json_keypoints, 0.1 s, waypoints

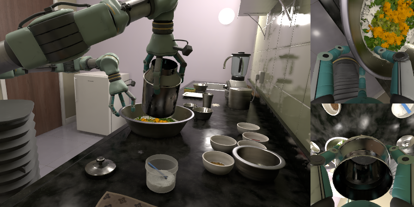R 628 -296 256, 15 23 -96, -98 18 -11, 110, tips 0 -62 147, 55 32 147, -55 33 147. L 610 37 69, 24 -24 -94, 66 -66 34, 66, tips 0 41 147, 36 -21 147, -36 -20 146. Camera 329 -873 341, 42 87 -24, 90 -43 4
{"right": {"points": [610.1, -323.5, 371.8, 691.9, -307.9, 263.7, 564.7, -284.6, 249.1], "thumb": [0.0, -62.0, 146.5], "index": [54.7, 31.6, 146.8], "middle": [-54.7, 33.4, 146.9]}, "left": {"points": [581.3, 66.0, 181.3, 639.1, 8.3, 83.3, 581.6, 65.7, 53.8], "thumb": [0.0, 40.9, 146.8], "index": [36.2, -20.8, 146.8], "middle": [-35.6, -20.4, 146.1]}}

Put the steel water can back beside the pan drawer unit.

{"right": {"points": [595.9, -391.6, 374.4, 669.1, -373.4, 264.7, 555.4, -381.1, 248.0], "thumb": [0.0, -23.4, 141.1], "index": [5.4, 3.8, 132.8], "middle": [-6.0, 2.6, 133.0]}, "left": {"points": [578.8, 67.4, 189.6, 635.4, 9.5, 91.0, 578.0, 67.8, 62.0], "thumb": [0.0, 41.0, 146.8], "index": [36.1, -20.8, 146.8], "middle": [-35.8, -20.5, 146.2]}}
